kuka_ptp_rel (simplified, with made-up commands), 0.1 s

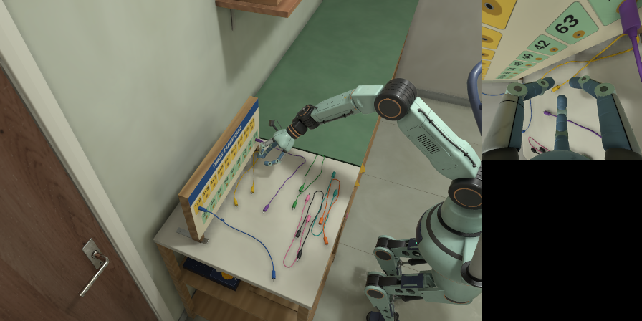R joints 11 38 84 -103 -40 -109, 680 24 93, 57 51 -64, -51 -39 -77, 29, tips 0 -22 147, 20 11 147, -19 11 146. Torso joints 193. Base. Camera 259 963 1198, 33 -59 -73, -90 -43 -6

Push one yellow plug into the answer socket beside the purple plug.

PTP_REL {A1 -0.29, A2 1.53, A3 -1.57, A4 -0.68, A5 -1.30, A6 -1.31}
GRIP(28.5)
